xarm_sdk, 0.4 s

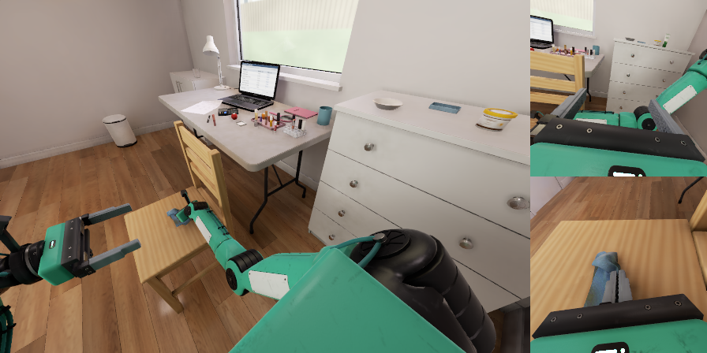R 863 -111 467, 78 25 -58, 30 -95 0, 2. L 495 23 852, -3 -100 -8, -100 3 -2, 110. Camera 120 -54 1178, 60 -50 -62, -64 -77 0
right.set_servo_cartesian([862.9, -110.9, 466.9, -179.8, -54.7, 17.2])
right.set_gripper_position(17)
left.set_servo_cartesian([495.4, 23.1, 852.2, -168.6, -85.4, -103.3])
left.set_gripper_position(850)

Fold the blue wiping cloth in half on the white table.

right.set_servo_cartesian([855.2, -114.0, 466.5, -179.8, -54.6, 17.2])
right.set_gripper_position(2)
left.set_servo_cartesian([495.8, 23.1, 851.9, -168.3, -85.4, -103.6])
